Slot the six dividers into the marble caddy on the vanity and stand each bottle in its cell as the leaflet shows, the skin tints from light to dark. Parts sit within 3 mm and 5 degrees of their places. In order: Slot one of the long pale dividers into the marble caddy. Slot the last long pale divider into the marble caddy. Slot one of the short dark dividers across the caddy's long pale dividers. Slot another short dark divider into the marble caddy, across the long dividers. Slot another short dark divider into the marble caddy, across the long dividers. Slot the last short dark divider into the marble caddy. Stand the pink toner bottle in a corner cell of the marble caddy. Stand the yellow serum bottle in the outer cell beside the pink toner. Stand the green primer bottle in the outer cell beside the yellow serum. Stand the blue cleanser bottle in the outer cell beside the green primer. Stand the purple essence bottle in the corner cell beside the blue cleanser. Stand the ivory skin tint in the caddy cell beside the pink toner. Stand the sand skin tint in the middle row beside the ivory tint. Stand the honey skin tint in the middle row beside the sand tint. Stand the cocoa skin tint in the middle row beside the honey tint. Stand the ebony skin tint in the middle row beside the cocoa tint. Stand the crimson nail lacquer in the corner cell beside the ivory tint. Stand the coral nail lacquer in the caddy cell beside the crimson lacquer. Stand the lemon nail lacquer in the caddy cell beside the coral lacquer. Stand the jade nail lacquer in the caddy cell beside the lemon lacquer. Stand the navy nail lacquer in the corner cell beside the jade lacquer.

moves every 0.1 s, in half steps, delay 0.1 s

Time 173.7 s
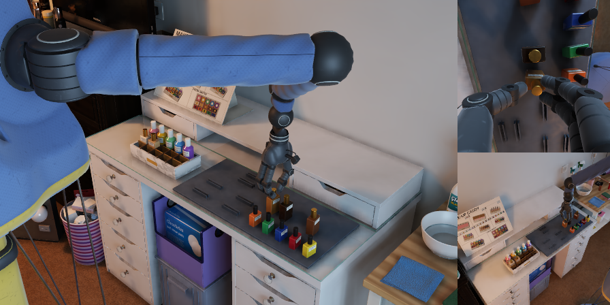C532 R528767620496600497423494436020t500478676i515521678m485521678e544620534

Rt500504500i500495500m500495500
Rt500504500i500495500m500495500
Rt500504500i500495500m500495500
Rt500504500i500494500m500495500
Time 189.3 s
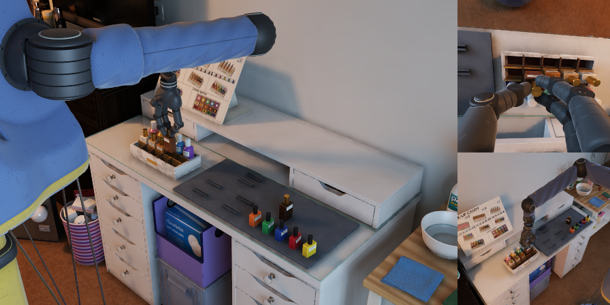C532 R436752693495600505428493569004t500486676i515512679m485512678e509633611

R498498498
hold
hold
R500504502
R502514502
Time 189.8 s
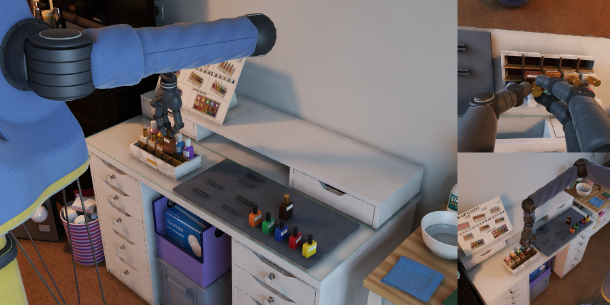C532 R436752693495600505427492568004t500486676i515512679m485512678e509633611

R500524500
R498530500
R498538500
R498542500500498500500
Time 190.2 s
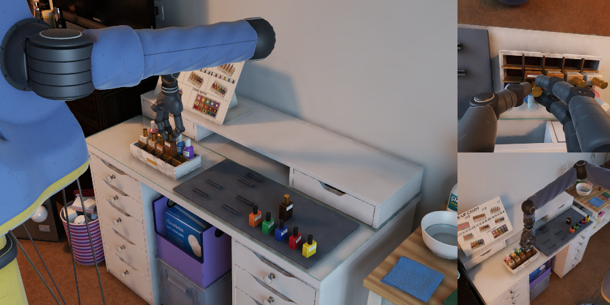C532 R437758693494600505427492568004t500486676i515512679m485512678e508636611

R498534498
R498524498
R496512500
R496500500
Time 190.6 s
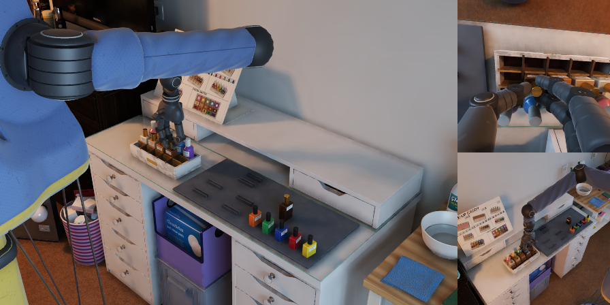C532 R437766693494600505427492568003t500486676i515512679m485512678e507642611

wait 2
Ri500490496
Rt500507497i500494497m500496498
Rt500500499i500501499m500502499
Rt500495500i500506499m500506500
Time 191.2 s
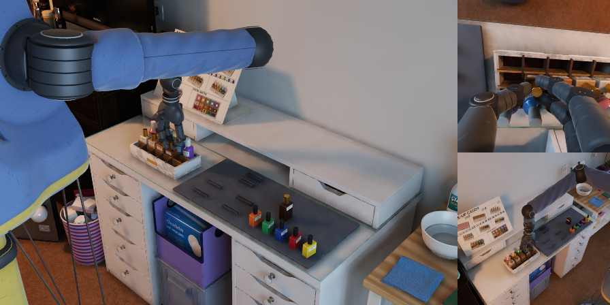C532 R437766693494600505427492568004t500486676i515512678m485512678e507642611

Rt500494501i500507500m500507501
Rt500494501i500507500m500507501
Rt500497500i500504500m500504500
Rt500499500i500501500m500501500
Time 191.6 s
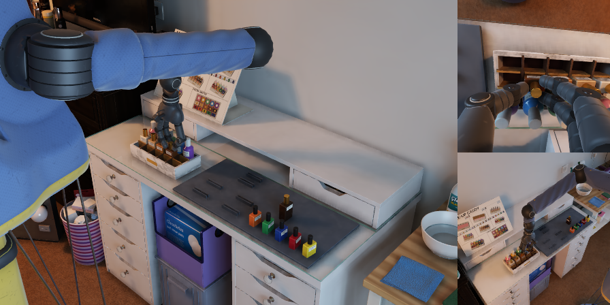C532 R437766693494600505427492568017t500480677i515519678m485519678e507642611

R498494500t500501500i500499500m500499500e498494504
R498478500e502484502
R498456498e506472501
R505432490500494500500e517462490
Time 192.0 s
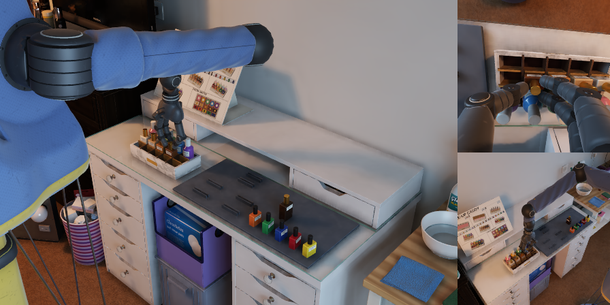C532 R437763693494600505427492568016t500480677i515519678m485519678e507640611

R518416486500486500500e526450480
R535420471498478500500
R551432457498470500500
R566450446498466500500
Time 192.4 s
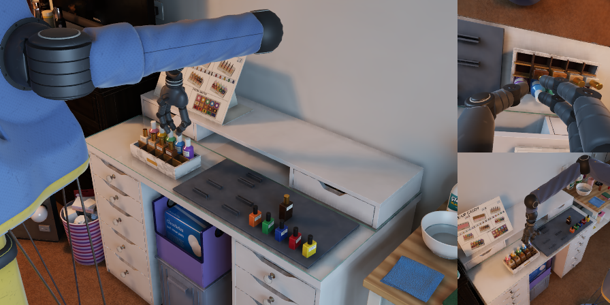C532 R443747688494600505419492558016t500480677i515518678m485519678e513629607

R576466439498464500500
R581482436498466498500e549472431
R581492434498466498500e548474424
R579498435498466500500e544482426
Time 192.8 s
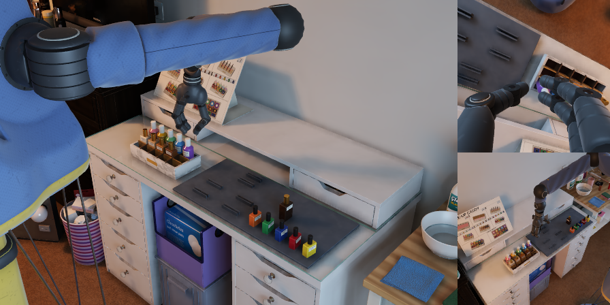C532 R460741674494600503406493534016t500480677i515518678m485519678e524621591

R581502436498466500500
R581504436498464500500
R581508436498466498500
R581506438500466498500e534492425
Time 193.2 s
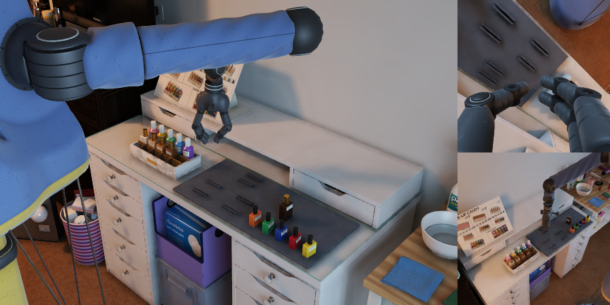C532 R478742660493600500401493508016t500480677i515518678m485519678e533618574

R579506435500466498500e530486425
R579508435500466498500e528490424
R579510437500466498500e521494428
R581510436498466500500e521494428
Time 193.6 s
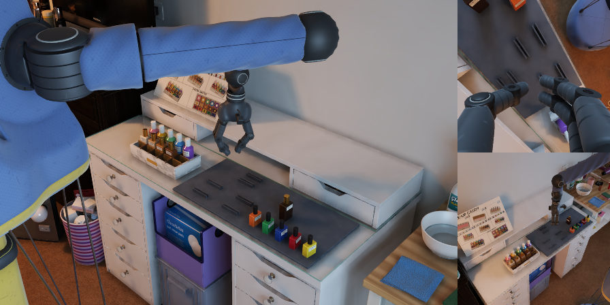C532 R496744645494600499402494481016t500480677i515518678m485519678e540615556

R581508434498466500500
R579508435500466498500
R577512435500466498500
R577516435500466498500e511498435
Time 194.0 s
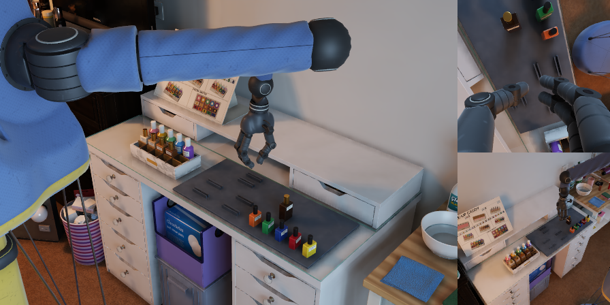C532 R514747631494600498410494456016t500480677i515518678m485519678e543614540

R577520437500466498500e508498440
R572524439500466498500e505502446
R566528444500468498500
R550524459500476498500
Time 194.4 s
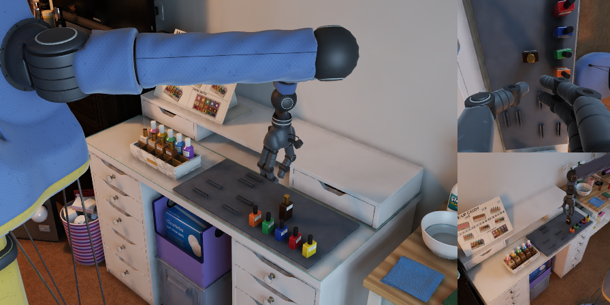C532 R531753617495600497425494434016t500480677i515518678m485519678e545614526

R533522471500484498500
R516510485500492498500
hold
hold
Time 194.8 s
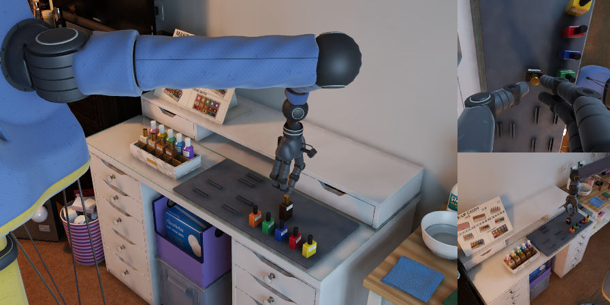C532 R538757611496600496432495427016t500480677i515518678m485519678e545615521

hold
R496516500500502500500t500497500i500503500m500502500
R498534498500504500500
R498540498i500502500m500502500
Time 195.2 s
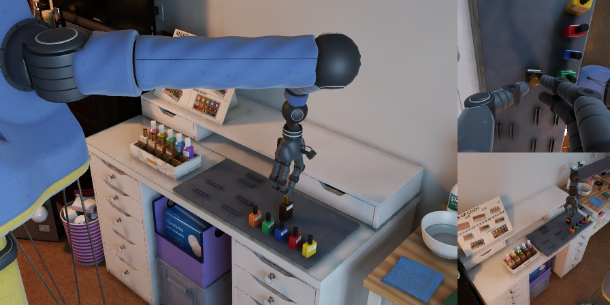C532 R537760611496600496431495427018t500479677i515520678m485519678e545616521

R498536500
R496526500
R496514500
hold
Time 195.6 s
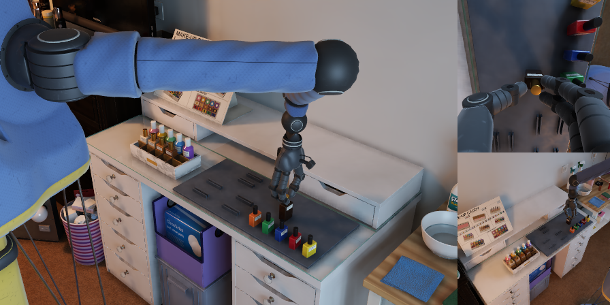C532 R538767611496600496431494428021t500477677i515521678m485521678e545620523

hold
hold
R498498500t500505500i500496500m500495500
Re499496506
Rt500505500i500496500m500495500
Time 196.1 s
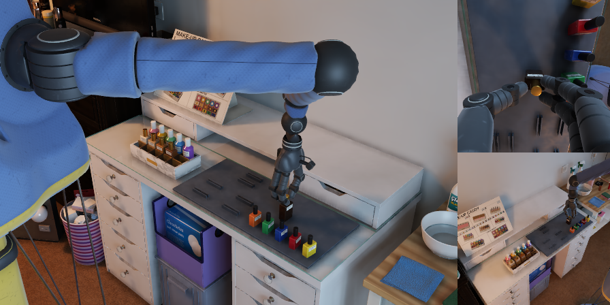C532 R538768611496600496431495428017t500480677i515519678m485519678e545621523

Rt500505500i500496500m500495500
Rt500505500i500496500m500495500
Rt500502500i500495500m500495500
Rt500499500i500501500m500495500
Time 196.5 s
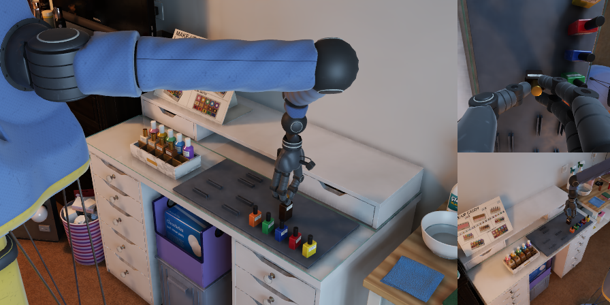C532 R538768611496600496431495428008t500484677i515516678m485513678e545620524

Ri500501500m500494500
Rt500505498i500497499m500498499
Rt500509497i500493498m500496498
Rt500508497i500494498m500498497
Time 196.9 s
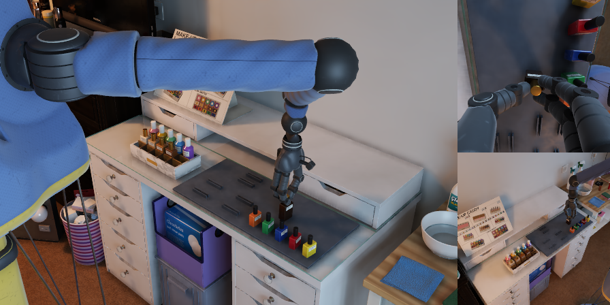C532 R538768611496600496431495428006t500484677i515516678m485510678e545620524

Rt500507497i500494498m500496498
R496488500500502500500t500508497i500493498m500496498
R494476499i500492497
R490468503500508500500t500508497
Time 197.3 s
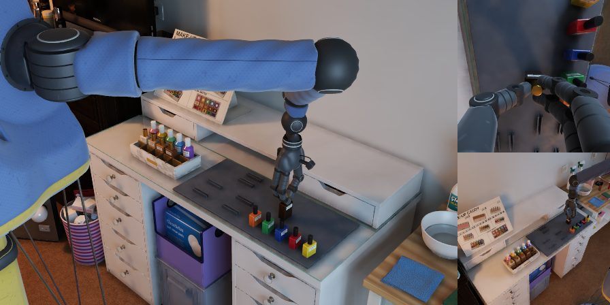C532 R537767611496600497430495429004t500486676i515516678m485509677e545620524

R483468508498516500500t500508497i500491497
R468472519498524500500t500509496i500490496m500496498
R448472533500532500500t500510496i500489496m500495498
R429476543500536500500t500511496
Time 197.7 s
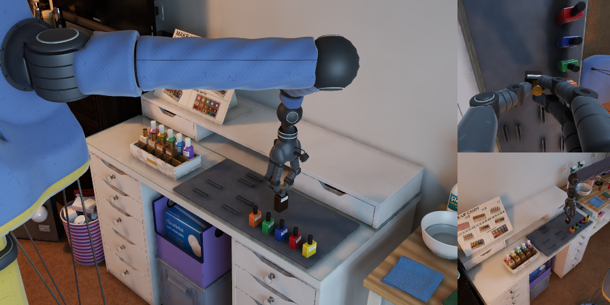C532 R533761615496600497420495440003t500486676i515515678m485508677e545618524

R417480550500536500500e497504554
R412482554500536502500i500488495e494504560
R410480555500536502500e492508560
R410482553500536502500e490514563
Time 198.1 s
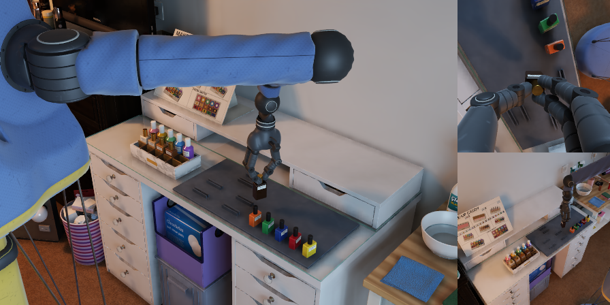C532 R515757626495600498407494464002t500487676i515516678m485507677e544619534

R410482555500536502500e487516565
R412482558500536502500e485514567
R412484558500536500500e483514569
R412482560502536500500e481510568
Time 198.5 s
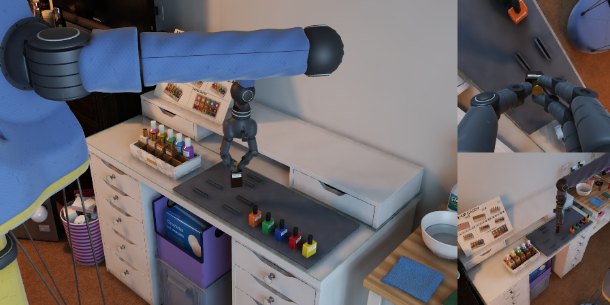C532 R496754639494600499401494491002t500487676i515515678m485507677e541621549

R412482560502536502500e477512572
R416484560500536502500e475514572
R415488562500536502500e470518575
R415490564502536500500t500511495m500497499e469518573
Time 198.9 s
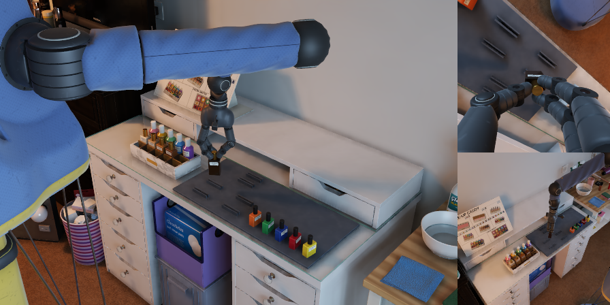C532 R477751653494600501402493519002t500487676i515515678m485507677e537623565

R419488566502536500500e464516575
R421490570502536502500e460516576
R420494572502536502500
R425498569502534500500
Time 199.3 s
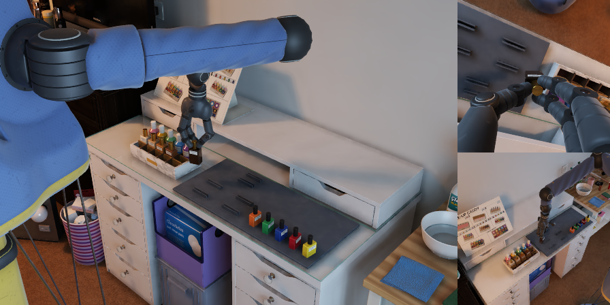C532 R460749669494600504411493546002t500487676i515516678m485508677e529626583

R433502564500534500500
R446502553502530500500
R462504536502520500500
R478506518502512500500
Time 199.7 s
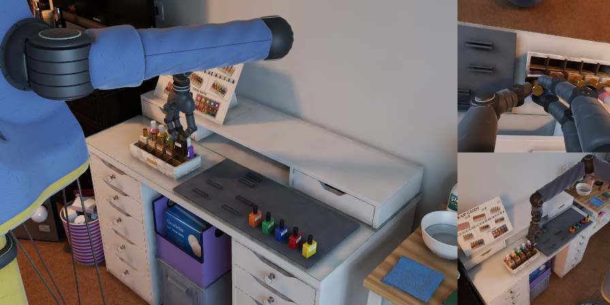C532 R447750682495600505425492565002t500487676i515516678m485508677e519631598

R489504507
R496500500i500487494m500498499
hold
R498498500
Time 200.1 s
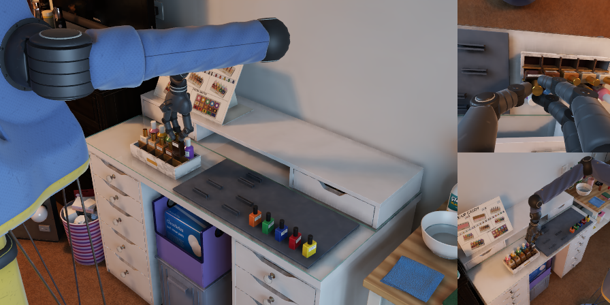C532 R445752684495600506427492568002t500487676i515516678m485508677e517633601

hold
hold
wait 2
R498496498
Re498494504
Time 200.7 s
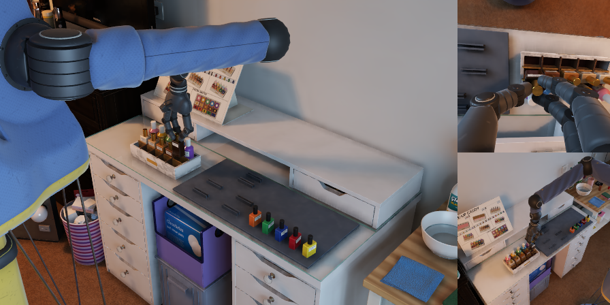C532 R446752684495600506427492568002t500487676i515516678m485508677e517633601

hold
hold
R500506500498504500500i500486494m500499500
R502514500498508500500
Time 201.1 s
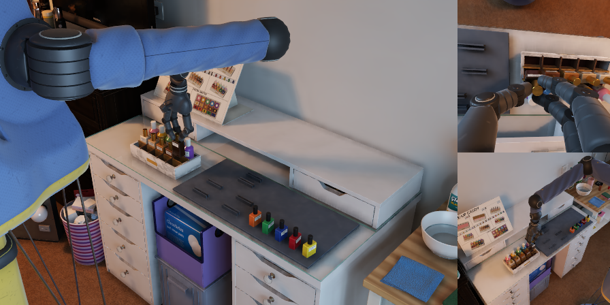C532 R446752684495600506427492568002t500487676i515516678m485508677e517632601

R500524500
R498530500
R498538500
R498540498e491524505
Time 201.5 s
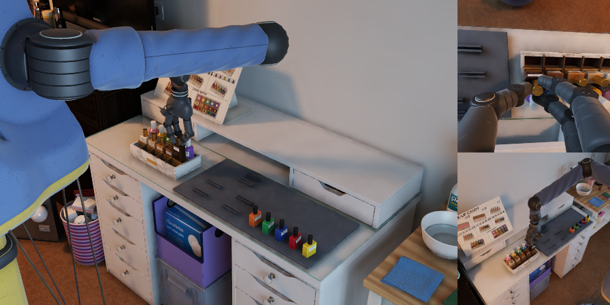C532 R446757684495600505429492571002t500487676i515516678m485508677e516636601

R496534498e494518503
R496524500
R498512500
hold
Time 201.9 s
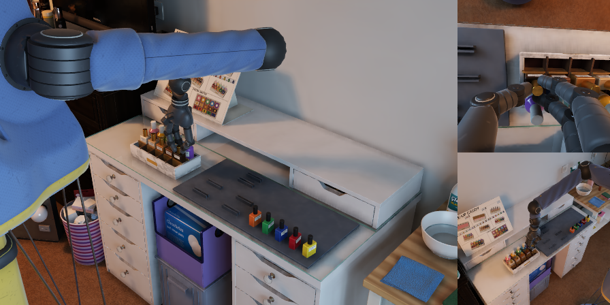C532 R446765684495600505429493570002t500487676i515516678m485508677e515640602

hold
hold
Rt500505498i500493498m500499500
Rt500499500i500499500m500499500
Rt500498500i500501500m500502500
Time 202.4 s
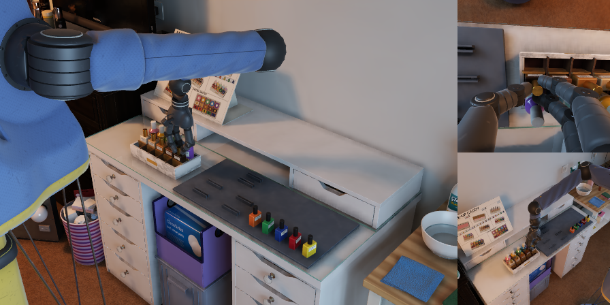C532 R446766684495600505429492570003t500487676i515516678m485508677e515641602

Rt500498500i500503500m500503500
Rt500497500i500504500m500505500
Rt500497500i500504500m500505501
Ri500503499m500505500
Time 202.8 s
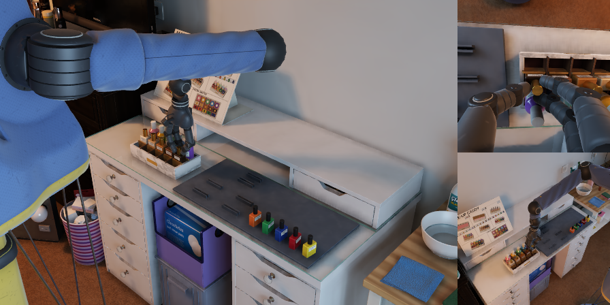C532 R446766684495600505429492570009t500483677i515520678m485511677e515641602

hold
Ri500498500m500501500
Ri500497500
R498490498t500499500m500503501
R498476498t500498500
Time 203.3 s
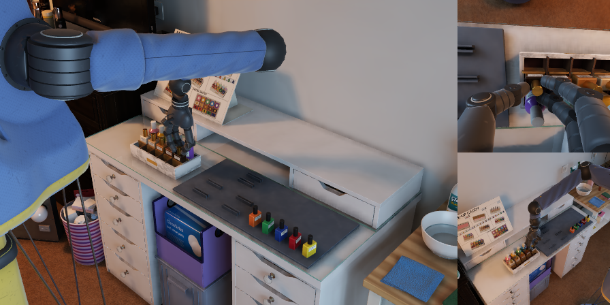C532 R446766684495600505429492570013t500482677i515520678m485514677e515641602

R501468494500498498500
R504470484500496498500t500499500m500502500
R514472465500490500500
R530470445500480500500
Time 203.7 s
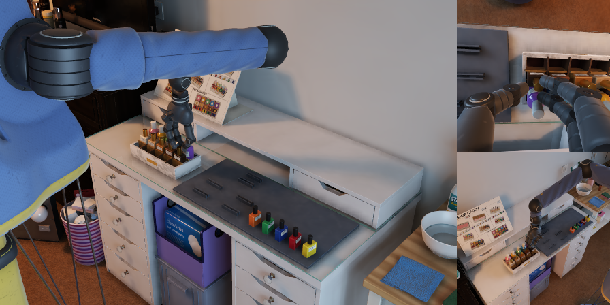C532 R447761682495600506428493569015t500480677i515519678m485517678e517637600

R545472430502470498500e549470435
R556478421502466498500e550468427
R562482418500464498500
R566488420500464498500
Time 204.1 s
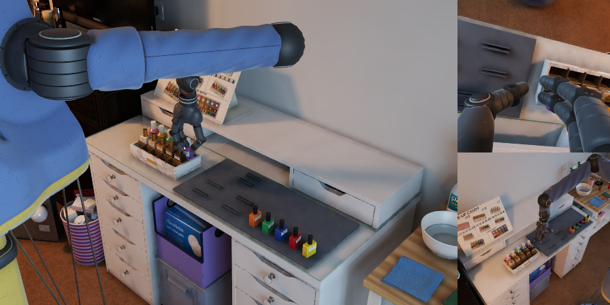C532 R457755668495600506416493553016t500480677i515519678m485518678e527631586

R570494421500464498500
R572496421500466498500e542482404
R572496423502466498500e536482403
R572498423502464498500e534482397
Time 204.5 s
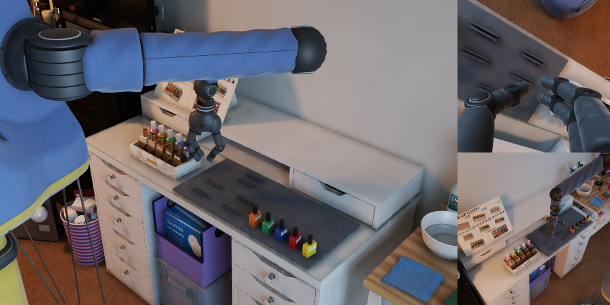C532 R472754650495600506404493528016t500480677i515519678m485518678e537627565

R572500423502464498500
R574498425502466498500
R574500425502466498500
R572500423502464498500e514490395
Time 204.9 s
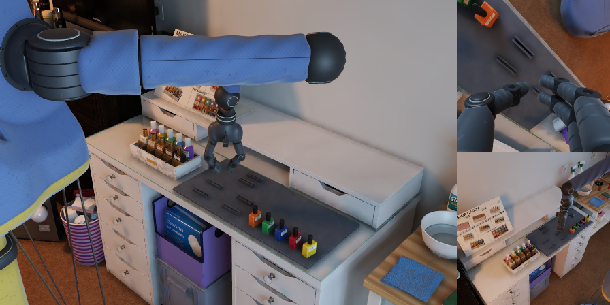C532 R489754633494600507400494501016t500480677i515519678m485518678e543623541

R572500423502464498500e510486397
R574500423502466500500e504492398
R572500423502466500500e502494400
R572504421502464498500e498492403
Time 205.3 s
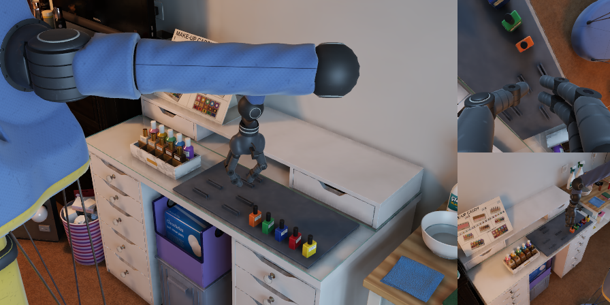C532 R505755615492599507404495474016t500480677i515519678m485518678e545621518

R572504421502464498500
R572500425502466500500
R570506423502466500500
R570506423502464500500
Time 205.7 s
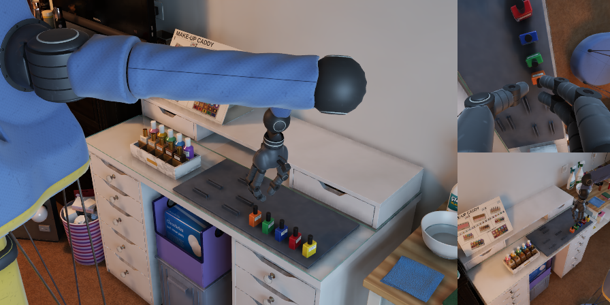C532 R521756598490599507414495449016t500480677i515519678m485518678e543620496

R570508425502464500500e486498434
R568514426502466500500e487498444
R555518437502470500500e490500461
R539518456502478500500
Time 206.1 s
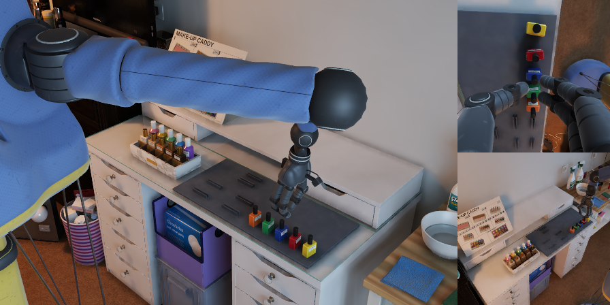C532 R537759581487599506431496427016t500480677i515519678m485518678e540619481

R523512474500488498500
hold
R498498498
hold
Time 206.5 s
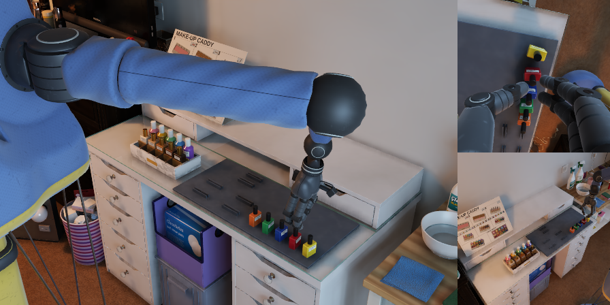C532 R543762574487599506440497420016t500480677i515519678m485518678e539620477

R498496500500500500500
hold
hold
R496498500
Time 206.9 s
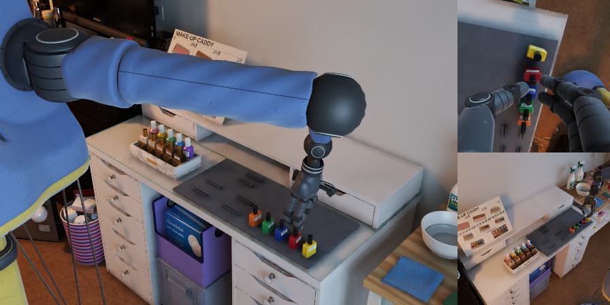C532 R543762574487599506440496420016t500480677i515519678m485518678e539620477

hold
hold
R496496502
hold
hold
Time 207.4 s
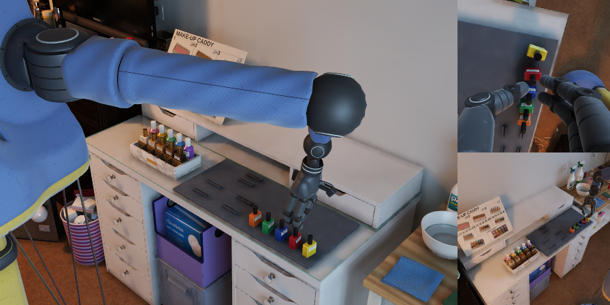C532 R543762574487599506440496420016t500480677i515519678m485518678e539620477

hold
R498514500t500498500i500502500m500502500
R498532500500498500500
R498536500
R498532502
